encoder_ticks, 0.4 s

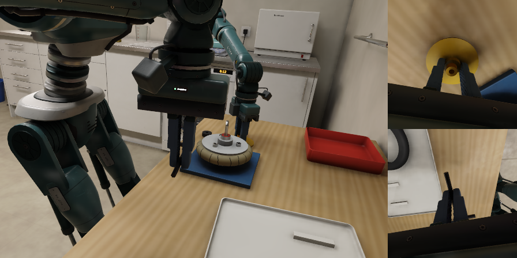R joints 84 79 -88 109 -92 88 -60, 397 -398 182, 0 0 -100, -100 1 0, 6. L joints 82 19 -113 77 -92 63 -94, 494 86 19, 0 -1 -100, 43 -90 0, 27. Torso joints 437. Base. Camera 463 -737 371, -14 91 -38, 98 17 6
3008,2949,1050,3287,1002,3044,1367,6,2982,2259,760,2924,1007,2766,975,27,437,0,0,2048

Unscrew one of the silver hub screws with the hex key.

2980,2900,1084,3318,1105,2972,1434,0,3027,2280,778,2972,1026,2805,987,46,437,0,0,2048
